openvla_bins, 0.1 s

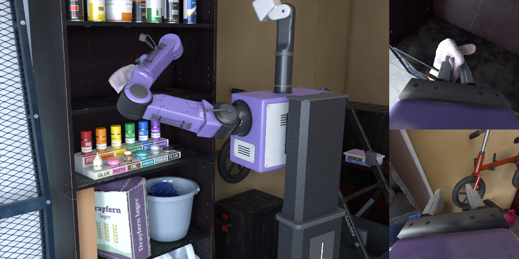R 263 31 2018, -38 -20 90, 92 -8 37, 55. L -240 -210 1670, -75 42 51, 48 -19 86, 21. Base. Camera 1422, 0 -98 -22

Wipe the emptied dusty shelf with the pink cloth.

128 128 128 128 128 128 149 146 135 128 127 129 126 35 128 128 128
